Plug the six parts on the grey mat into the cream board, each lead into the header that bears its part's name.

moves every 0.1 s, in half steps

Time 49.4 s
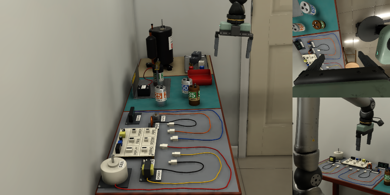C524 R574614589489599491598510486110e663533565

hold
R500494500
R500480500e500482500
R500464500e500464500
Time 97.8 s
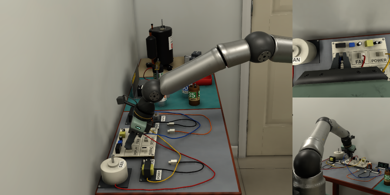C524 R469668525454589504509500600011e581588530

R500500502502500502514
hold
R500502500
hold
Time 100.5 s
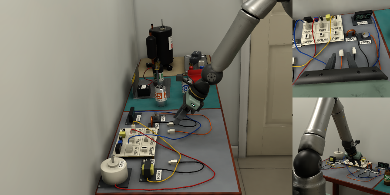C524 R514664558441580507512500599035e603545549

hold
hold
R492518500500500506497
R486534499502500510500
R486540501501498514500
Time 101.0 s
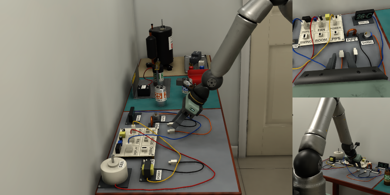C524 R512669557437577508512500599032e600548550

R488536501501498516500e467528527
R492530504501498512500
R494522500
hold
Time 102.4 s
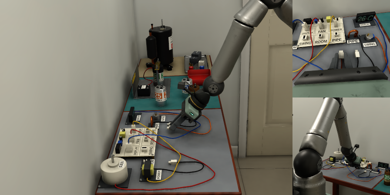C524 R509668557432573508512500599016e598549552

R478426463471526477500
R474436457459536466500
R472452451452542462500
R472466453450544460500
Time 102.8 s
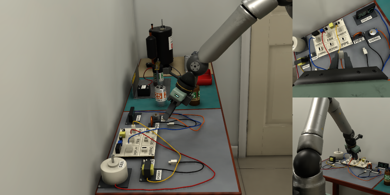C524 R504655548451587500539522589016e603547540

R472474455450544460500
R470482455452544460500
R468488457450544460500
R468492457450544460500
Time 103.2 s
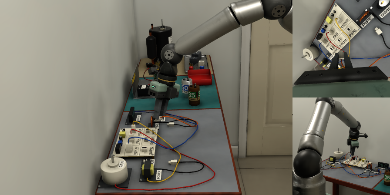C524 R497650538476594477574533559016e593558541

R468498461450544460500
R468504461448544460500
R470510465448544462500
R469518467450544462500
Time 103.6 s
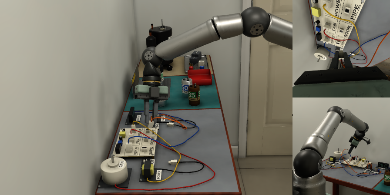C524 R490650530492585448596521519016e581574550

R469526469454540464500
R473540475465532472500
R479548481477520483500
R486546489488510493500
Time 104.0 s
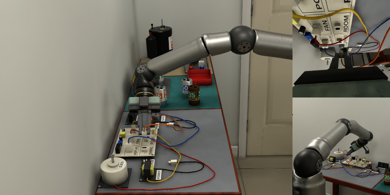C524 R485658524494570429600501493016e574591558

R494536500
R500522502
R500516502
hold
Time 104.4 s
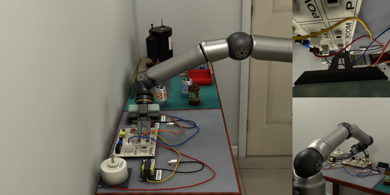C524 R484664524493569428600500491016e573595559

R500502500
hold
hold
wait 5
R500502502498500498500
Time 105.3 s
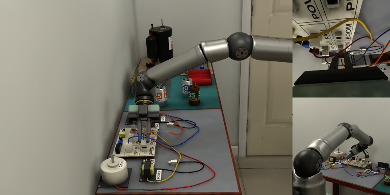C524 R484664524493569428600500491016e573595559

R500506502
R500512502
R500514500
R500516498
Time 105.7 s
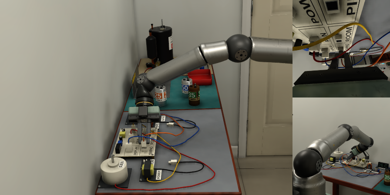C524 R484666524494568427600500491016e573597559

R500520496
R500524494
R500528492
R500530492
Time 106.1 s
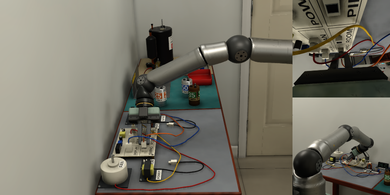C524 R484667524493568427600500491016e573598560

R500532490
hold
hold
R498528492504500498500
R498532492
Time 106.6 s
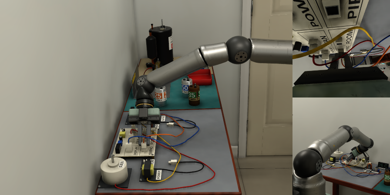C524 R484668524494568427600500491016e573599560

hold
hold
R498522494
R500514498
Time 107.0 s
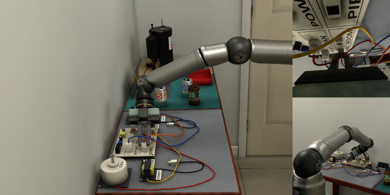C524 R484668524494568427600500491016e572599560

R500506500
R500500500500502500500
R500498500
hold
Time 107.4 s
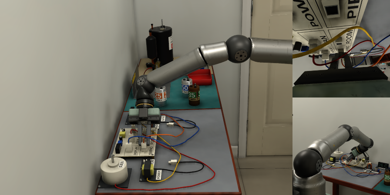C524 R484668524493568427600500491016e573597560

hold
hold
R500498502500500500514
R500500500
R500502500
